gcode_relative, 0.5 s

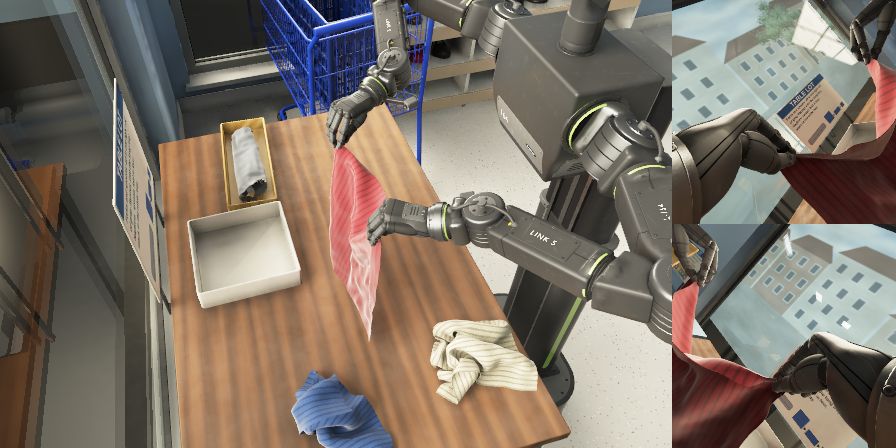R 475 -99 1172, 50 28 -82, 71 41 57, 0, tips 10 32 106, 15 41 105, 3 41 107, -11 38 102, -23 39 92. L 474 153 1172, 50 -29 -82, -71 41 -58, 0, tips 13 -34 104, 17 -41 105, 2 -39 106, -11 -38 103, -24 -40 92. Base. Camera 680 776 1906, -14 -66 -74, -97 25 -3

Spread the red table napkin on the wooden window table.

T1 G91 G1 X0.7 Y0.6 Z-0.2
T2 G91 G1 X0.4 Y0.6 Z-0.2
M100 (base) -4.6 -0.1 -1.7
